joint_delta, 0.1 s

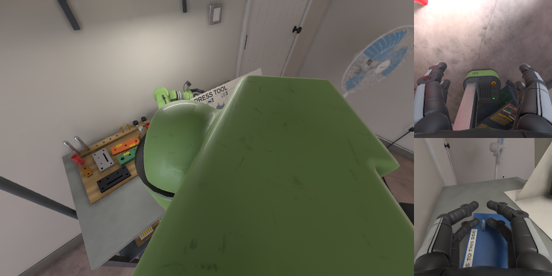R joints 63 46 19 26 73 104 -34, 144 -853 900, -82 -50 -27, -52 85 0, 14, tips 18 -15 147, 18 15 147, -18 15 147, -18 -15 146. L joints 95 -29 92 52 65 -154 145, 47 570 811, 0 0 -100, 100 -9 0, 126, tips 18 74 147, 18 -74 147, -18 -74 147, -18 74 147. Torso joints 573. Base. Head -83 49. Camera 40 -79 1417, 8 -65 -75, -99 -12 0

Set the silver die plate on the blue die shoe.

R500490524510497509473501t500500500i500500500m500500500r500500500 B500500500 E501500
